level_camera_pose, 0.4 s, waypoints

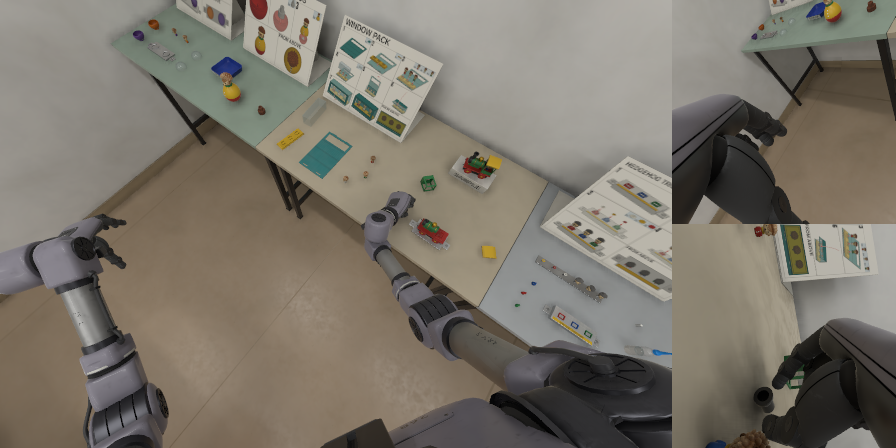R 255 859 396, 66 74 9, 12 -22 97, 14, tips 15 26 124, 22 67 126, 5 44 74, -11 40 66, -27 37 59. L -553 632 193, 0 100 0, 36 0 -93, 96, tips 15 12 123, 26 -105 124, 5 -106 125, -16 -106 122, -40 -102 103. Base. Camera 882, 0 93 36, 100 0 0
R564715349566574509512478597014t500500500i500500500m500500500r500500500l500500500 L362658298500600500536500407096t500500500i500500500m500500500r500500500l500500500 B500500500

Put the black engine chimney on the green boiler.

R564717349566574509512478597012t500501500i500497499r500500499l499500499
